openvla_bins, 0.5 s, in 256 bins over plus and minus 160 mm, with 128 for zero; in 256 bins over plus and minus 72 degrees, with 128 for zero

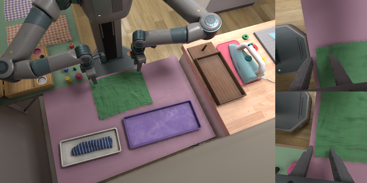R -267 -78 1042, -4 39 92, 34 87 -36, 44. L -2 -162 1091, -5 40 92, 34 87 -36, 44. Base. Camera 1019, 6 -36 -93

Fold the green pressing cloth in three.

116 134 154 127 128 129 87 125 133 155 128 128 129 87 128 128 128
